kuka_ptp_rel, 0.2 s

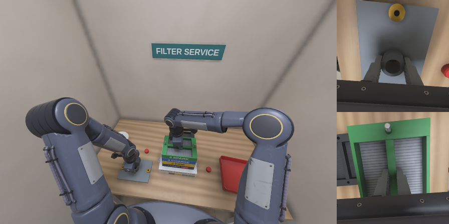R joints -17 44 27 93 -44 77 -27, 424 -13 973, 0 -21 -98, -100 -1 0, 13. L joints 3 30 -9 130 -45 22 -59, 332 253 827, 0 0 -100, 100 1 0, 39. Torso joints 516. Base. Camera 57 12 1539, 75 10 -65, 13 -99 0

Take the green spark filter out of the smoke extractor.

R: GRIP(7.2)
L: PTP_REL {A1 -0.80, A2 2.32, A3 -1.68, A4 -0.07, A5 -1.71, A6 -2.42, A7 1.81}
L: GRIP(30.5)
